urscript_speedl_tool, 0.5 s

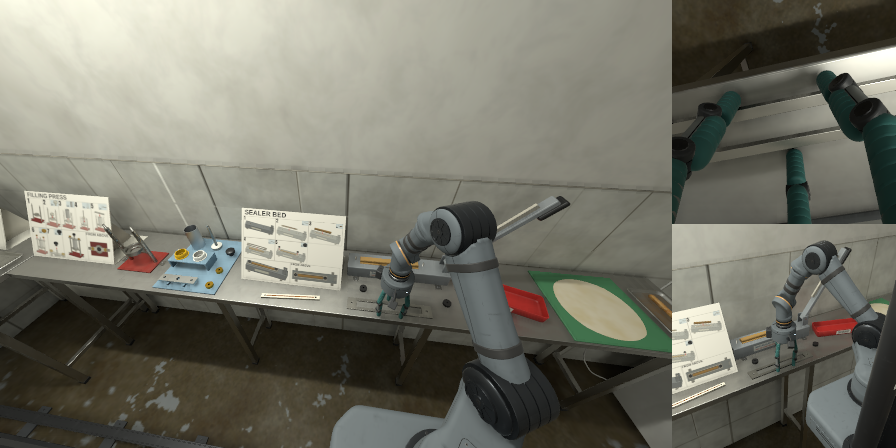R 198 762 449, 0 100 0, -92 0 -39, 75. Camera 776, 0 63 78, 100 0 0

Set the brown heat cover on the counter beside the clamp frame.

speedl(in_tool([0.000, 0.000, -0.034, 0.00, 0.00, 0.00]), a=5)
rq_move(97)
